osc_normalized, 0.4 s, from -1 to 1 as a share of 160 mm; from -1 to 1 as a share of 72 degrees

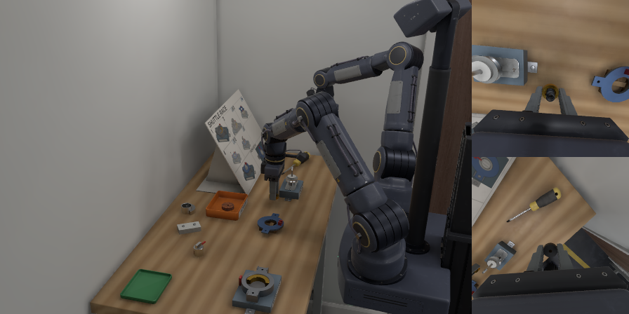R 346 -455 999, 0 0 -100, -61 -80 0, 26. L 437 -138 891, 0 -1 -100, -8 100 -1, 33. Base. Camera -4 1431 1737, 32 -86 -40, -94 -34 0

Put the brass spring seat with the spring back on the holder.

[0.000, 0.000, 0.000, 0.000, 0.000, 0.000, 0.69, -0.073, -0.237, 0.422, 0.000, 0.000, 0.000, 0.57, 0.000, 0.000, 0.000]
